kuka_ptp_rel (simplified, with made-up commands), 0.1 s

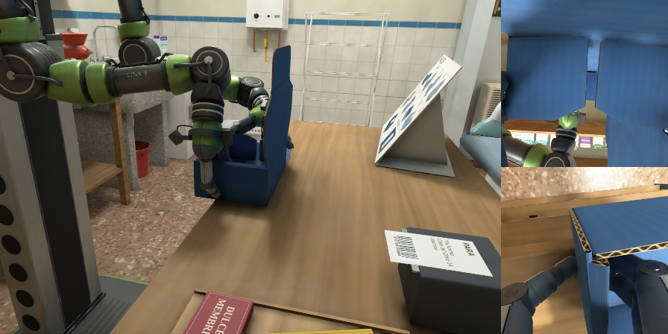R joints -18 2 95 -32 -100 -76, 485 -135 885, 10 16 -98, -1 99 16, 6, tips 0 -13 143, 12 10 144, -12 10 145. L joints 11 -1 81 75 -58 162, 507 89 917, -1 -91 -42, 100 -2 2, 126, tips 0 90 136, 12 -78 145, -12 -79 143. Torso joints 740. Base. Camera 715 -779 1206, -23 90 -37, 97 25 3

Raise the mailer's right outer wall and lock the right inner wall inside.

R: PTP_REL {A1 -1.53, A2 0.71, A3 -1.86, A4 -2.48, A5 -0.69, A6 1.16}
R: GRIP(0.2)
